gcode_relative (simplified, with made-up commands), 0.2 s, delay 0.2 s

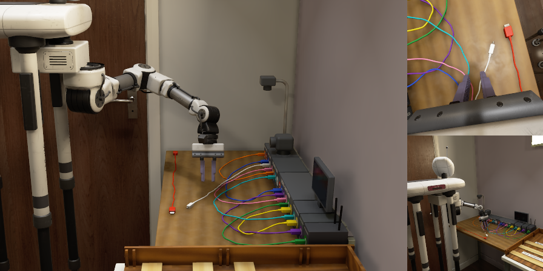R 648 1 80, 0 -36 -93, -100 3 -1, 24. Base. Camera 590 -1668 728, 2 96 -28, 100 -2 1

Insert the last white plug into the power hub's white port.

G91 G1 X-19.6 Y-20.0 Z-7.3 A0.4 B-0.3 C-8.0 S24.0
